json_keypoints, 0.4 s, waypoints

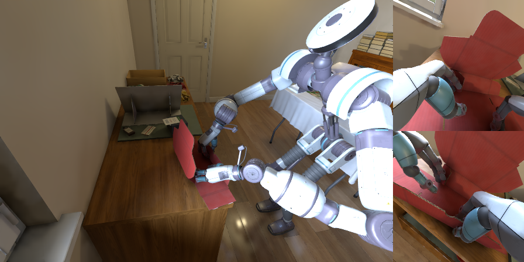R 653 -25 24, -10 -1 -100, 99 13 -10, 0, tips 22 45 153, 33 62 153, 6 63 152. L 712 114 51, 21 -78 -59, -95 -30 5, 44, tips 21 -26 153, 30 -89 154, 6 -91 155. Base. Camera 926 737 726, -21 -80 -56, -97 23 4
{"right": {"points": [664.9, -24.0, 143.5, 643.2, -26.3, 25.1, 662.9, -23.6, 23.1], "thumb": [22.1, 45.3, 153.2], "index": [33.2, 61.9, 153.0], "middle": [6.4, 63.3, 151.6]}, "left": {"points": [686.1, 208.1, 121.4, 681.5, 104.9, 52.5, 742.4, 124.1, 49.3], "thumb": [21.4, -25.5, 153.3], "index": [30.2, -88.7, 154.3], "middle": [5.7, -91.0, 154.8]}, "base": [0.0, 0.0, 0.000]}

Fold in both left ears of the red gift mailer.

{"right": {"points": [664.3, -23.0, 128.4, 641.2, -26.3, 10.3, 660.9, -23.6, 8.1], "thumb": [25.4, 76.2, 140.5], "index": [29.0, 46.4, 145.7], "middle": [6.6, 58.2, 149.4]}, "left": {"points": [682.5, 260.1, 118.2, 666.0, 156.3, 51.8, 728.5, 170.8, 45.1], "thumb": [21.4, -25.6, 153.3], "index": [29.1, -90.6, 154.3], "middle": [5.7, -90.6, 155.0]}, "base": [0.0, 0.1, 0.000]}
